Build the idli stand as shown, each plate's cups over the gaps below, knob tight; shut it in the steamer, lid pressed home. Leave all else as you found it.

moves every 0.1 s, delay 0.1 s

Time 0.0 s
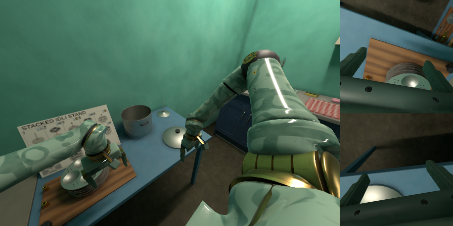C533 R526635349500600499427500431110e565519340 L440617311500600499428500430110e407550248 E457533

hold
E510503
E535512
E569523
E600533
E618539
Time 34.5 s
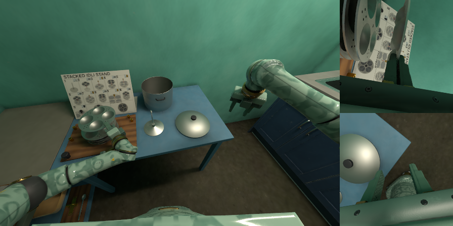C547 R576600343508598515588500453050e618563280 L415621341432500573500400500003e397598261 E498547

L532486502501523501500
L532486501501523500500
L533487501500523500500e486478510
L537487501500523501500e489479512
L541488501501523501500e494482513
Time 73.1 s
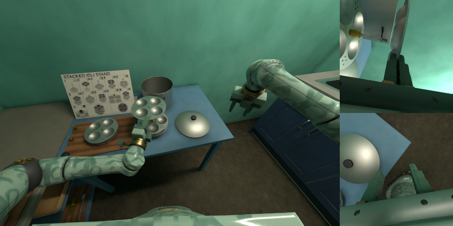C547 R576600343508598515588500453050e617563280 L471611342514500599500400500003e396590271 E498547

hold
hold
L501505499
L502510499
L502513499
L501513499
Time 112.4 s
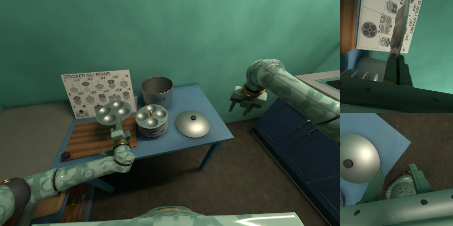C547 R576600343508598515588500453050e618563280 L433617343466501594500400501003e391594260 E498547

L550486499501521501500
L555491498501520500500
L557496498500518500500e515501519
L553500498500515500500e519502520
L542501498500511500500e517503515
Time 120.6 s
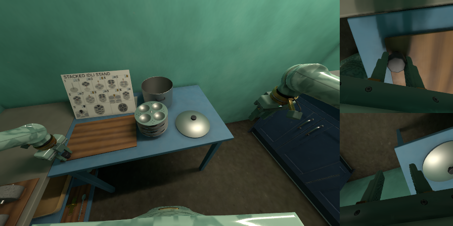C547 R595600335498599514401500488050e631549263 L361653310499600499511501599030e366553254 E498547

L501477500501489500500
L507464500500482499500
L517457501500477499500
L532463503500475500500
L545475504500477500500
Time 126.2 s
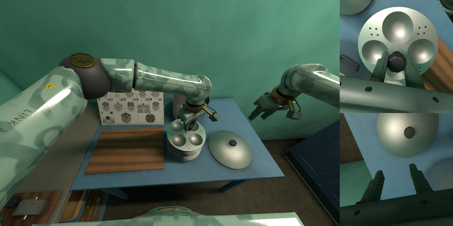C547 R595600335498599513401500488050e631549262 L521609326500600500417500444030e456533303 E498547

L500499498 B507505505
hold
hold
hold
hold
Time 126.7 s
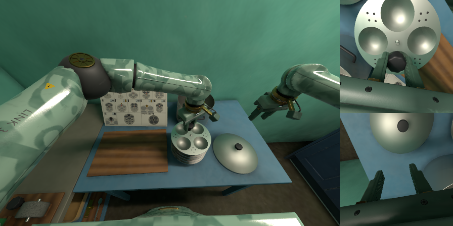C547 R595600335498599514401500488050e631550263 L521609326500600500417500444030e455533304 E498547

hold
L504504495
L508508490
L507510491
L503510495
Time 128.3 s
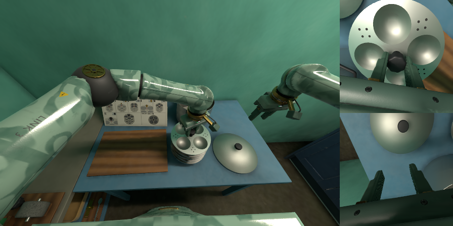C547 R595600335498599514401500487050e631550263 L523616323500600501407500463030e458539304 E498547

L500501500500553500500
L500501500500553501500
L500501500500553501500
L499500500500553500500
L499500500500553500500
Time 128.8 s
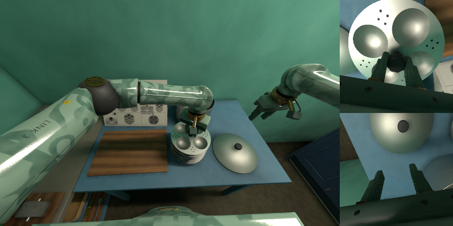C547 R595600335498599514401500488050e631550263 L524617323501600500417500556030e455546304 E498547

L499501500501553501500
L499501500501553501500
L499500500501552501500
L499500501501553500500
L499500501501553500500
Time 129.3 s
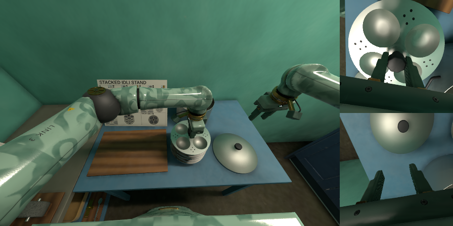C547 R595600335498599514401500488050e631549263 L524617323500600500500500600030e454553303 E498547

L499501501501553500500
L499501501501554500500
L500500501501553500500
L500500501501553500500
L500500500501553500500
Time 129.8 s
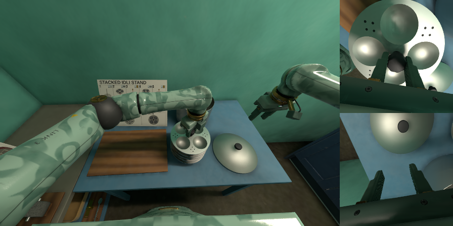C547 R595600335498599514401500488050e631550263 L523617323500600500583500555030e454559302 E498547

L500501500501553500500
L500500500500553500500
L501500500500553500500
L501500500500553500500
L501501500500553500500
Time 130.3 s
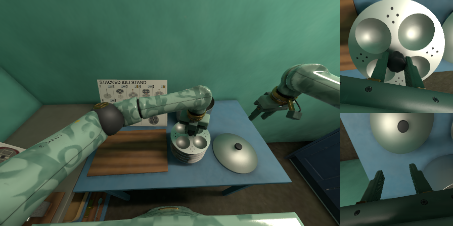C547 R595600335498599514401500488050e631550263 L523617324500600500592500462030e455564301 E498547

L501501499500553500500
L501500499501553500500
L501500499501554500500
L501501499501554500500
L501501499501541501500
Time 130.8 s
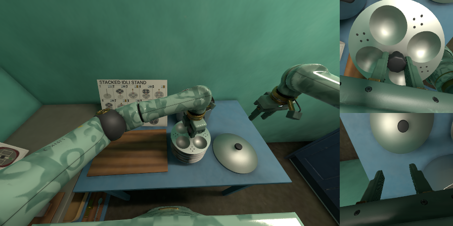C547 R595600335498599514401500488050e631549263 L523617324501600500519500402030e455568299 E498547

L501501499500520501500
L501500498500506500500
hold
hold
L501500499500498500514
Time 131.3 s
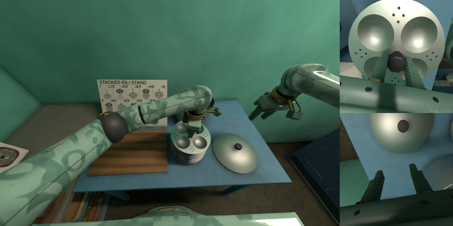C547 R595600335498599514401500488050e631550263 L523617324500600500481500402030e456569298 E498547

L501500498500492500500
L501500499500473500500
L500500499500454499500
L499499499500445499500
L499499499500444500500
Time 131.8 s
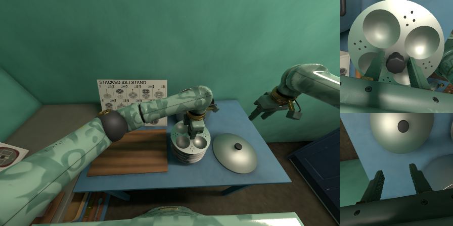C547 R595600335498599514401500488050e631549263 L523617324500600500519500402044e456568299 E498547

L500499500500444500500
L501500499500443500500
L500499499500444499500
L500499499500444499500
L499499500500444500500
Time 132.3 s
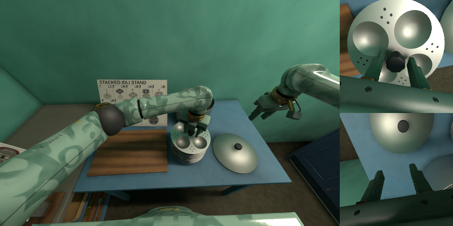C547 R595600335498599514401500488050e631549263 L523617323500600500594500466044e455563301 E498547

L499500500500444500500
L500499500500443500500
L500499499500443500500
L500499499500443499500
L500499499500443499500
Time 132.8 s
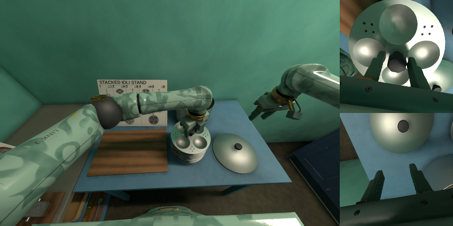C547 R595600335498599514401500488050e631549263 L523617323500600501576500565044e454557302 E498547

L499499500499444500500
L500499499499444500500
L500500499500443500500
L500499499500443500500
L500499500500444499500
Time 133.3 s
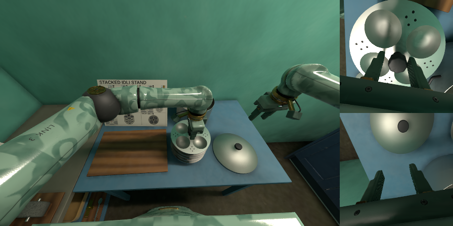C547 R595600335498599514401500488050e631549263 L523617323500600500482500598044e455551303 E498547

L500499500500444499500
L500500499500444500500
L500500499500444500500
L499499500500443500500
L499499500500443500500
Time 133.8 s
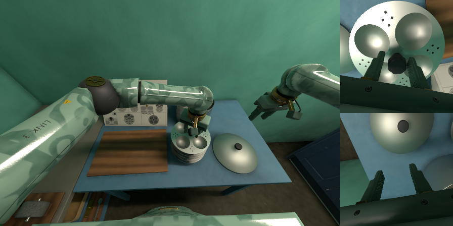C547 R595600335498599514401500488050e631549263 L524617323500600501406500534044e456545304 E498547

L500499500500444499500
L500499499500444499500
L500499499500443500500
L499499499500447500460
L499499500500465500460
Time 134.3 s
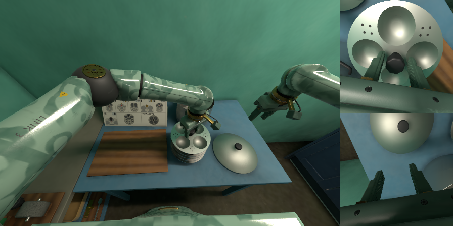C547 R595600335498599514401500488050e631550263 L524617323500600500424500436044e459537303 E498547

L499500499500484500469
hold
hold
hold
hold
hold
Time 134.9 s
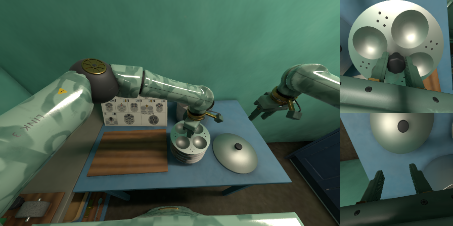C547 R595600335498599514401500488050e631550263 L523616323500600500449500414030e459535303 E498547

L500500500500512500500
L500500500500535500500
L500501500500551500500
L501501500500556500500
L501500500500557500500
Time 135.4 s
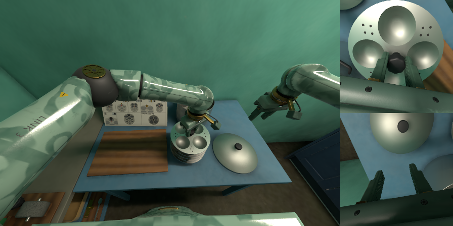C547 R595600335498599514401500487050e631550263 L523617324500600501412500452030e458538304 E498547

L501500499499557500500
L501500499499556500500
L501500499500557500500
L500500499500557500500
L500500499500557500500
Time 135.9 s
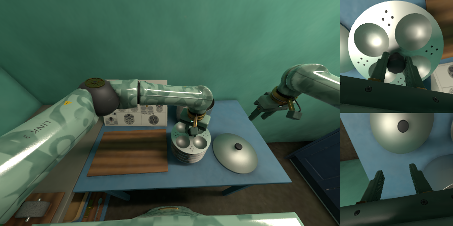C547 R595600335498599514401500488050e631550263 L523617324500600500415500553030e455546304 E498547

L500500498500557501500
L501500498500557501500
L501500498500556500500
L500501498500556500500
L499500499500557500500
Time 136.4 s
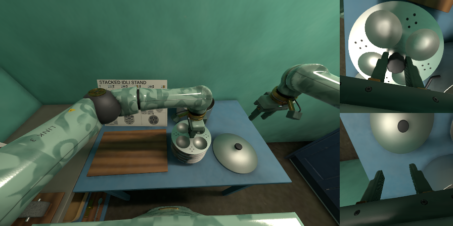C547 R595600335498599514401500488050e631549263 L524617323500600500502500600030e454553303 E498547

L499500499500557500500
L499501500501557500500
L499500500501557500500
L499501500501557500500
L499501500501557500500
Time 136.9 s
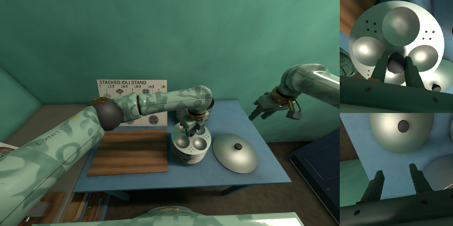C547 R595600335498599514401500488050e631549263 L524617323500600500588500548030e454560302 E498547

L499500499500557501500
L498500499500557501500
L499500500500557500500
L499501500500556500500
L499500500501556500500
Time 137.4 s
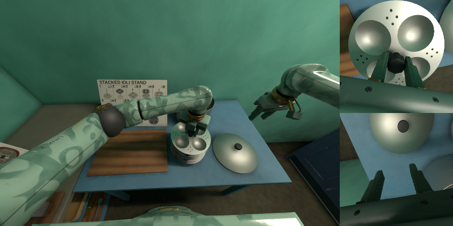C547 R595600335498599514401500488050e631550263 L524617323500600500585500447030e455565300 E498547

L499500501501557500500
L499501501501557501500
L499501501501556501500
L499501500501543501500
L499501501501522500500
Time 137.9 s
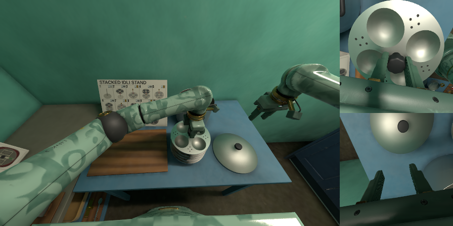C547 R595600335498599514401500488050e631550263 L524617323500600500499500400030e456569299 E498547

hold
hold
L500499500500498500514
L499499501501492500500
L500499500501474500500
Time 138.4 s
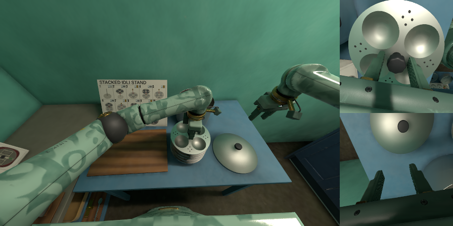C547 R595600335498599514401500488050e631550263 L524617323500600499490500400044e456570298 E498547

L500499499500455500500
L500499499500446500500
L499500500500445500500
L499500500500444499500
L500499499500444499500
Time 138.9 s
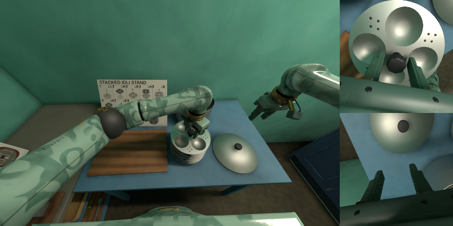C547 R595600335498599514401500488050e631549263 L523617324500600500569500428044e455566300 E498547

L500499499500445500500
L500499499500444500500
L500500499500444500500
L500499500500444499500
L500499500500444499500
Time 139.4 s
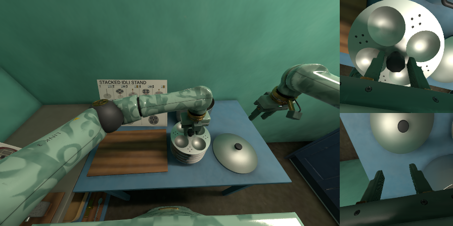C547 R595600335498599514401500488050e631549263 L523617323500600500598500522044e454561301 E498547

L499500499500444500500
L499499499499444500500
L500499499499444500500
L500499500500444500500
L500500499500444500500
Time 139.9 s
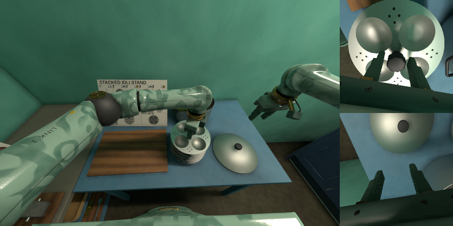C547 R595600335498599514401500488050e631549263 L523617323500600500530500595044e454555303 E498547

L500499499500445499500
L500499500500445499500
L500500500500444500500
L500500500500444500500
L500499499500444500500
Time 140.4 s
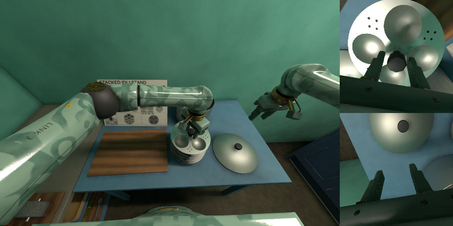C547 R595600335498599514401500488050e631549263 L524617323500600500434500575044e455549304 E498547

L500499499500444500500
L500499499500444499500
L499499500500444499500
L499499500500444500500
L500500500500444500500
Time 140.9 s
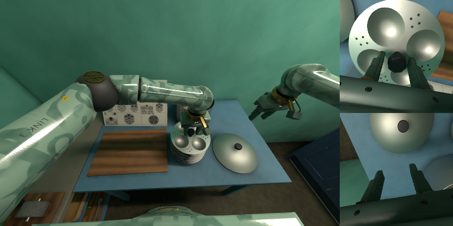C547 R595600335498599514401500488050e631549263 L523617324500600501402500482044e456542304 E498547

L500500499500444499500
L499499499500447499460
L499499500500466500460
L500499500500485500460
L500500500500495500490
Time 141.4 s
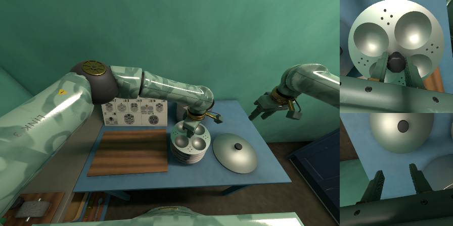C547 R595600335498599514401500488050e631550263 L524617324500600500447500415030e459536303 E498547

L500500500500499500490
L500500500500501500490
hold
hold
hold
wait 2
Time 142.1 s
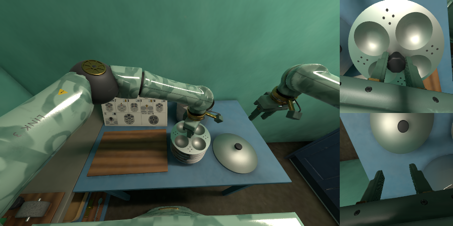C547 R595600335498599514401500488050e631550263 L523617324500600500448500414030e459535303 E498547

hold
L500500500500512500500
L500500500500535500500
L500500500500551500500
L500500500500556500500
L501500500500556500500
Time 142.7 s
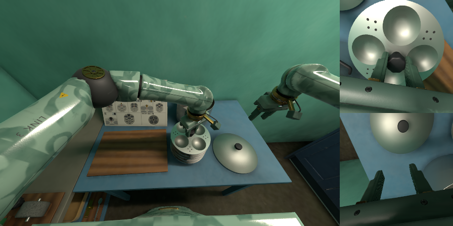C547 R595600335498599514401500487050e631550263 L523617323500600501412501453030e457539304 E498547

L501501499500556500500
L501501499500556501500
L501500499500557501500
L500500499500557501500
L500501499500557500500
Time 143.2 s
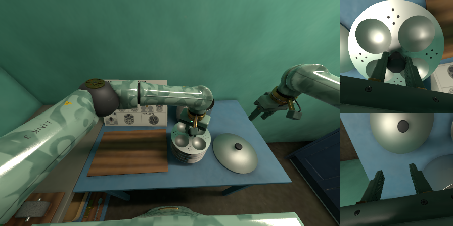C547 R595600335498599514401500488050e631549263 L524617324500600500415500552030e455547304 E498547

L500500499500557501500
L500500498500557501500
L501500498500558501500
L501500498500557500500
L500501498500557500500
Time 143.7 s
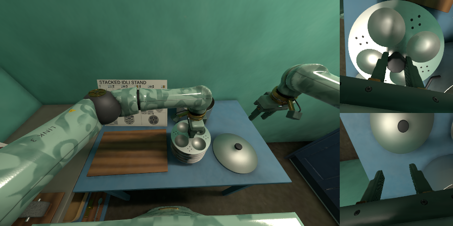C547 R595600335498599514401500488050e631549263 L523617324500600500503500600030e454554303 E498547

L500500499501558500500
L500500499501557500500
L500500499501556500500
L500501499500557500500
L499501499500557500500
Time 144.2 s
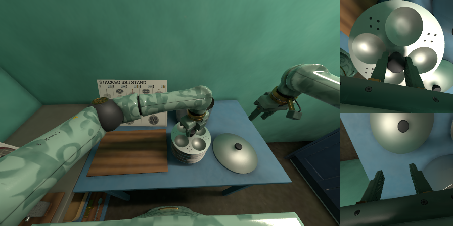C547 R595600335498599514401500488050e631549263 L523617324500600500588500547030e454560302 E498547

L499501499500556500500
L499501499500557500500
L499500499500557500500
L499500499500557500500
L499501500501557500500
